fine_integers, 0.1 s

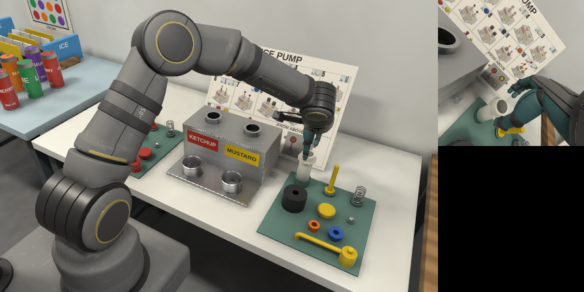R 554 -207 119, 0 0 -100, 100 0 0, 54, tips 12 6 105, 20 72 106, 5 71 105. Base. Camera -136 -322 616, 70 38 -60, 49 -87 2
55392,-20698,11928,22180,22212,-17,5360,1248,576,10476,1972,7250,10556,516,7143,10537,0,0,0

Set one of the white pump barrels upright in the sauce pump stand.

55387,-20690,10210,22189,22202,-15,4815,1248,866,10476,1980,6900,10556,517,6934,10537,2,-6,1
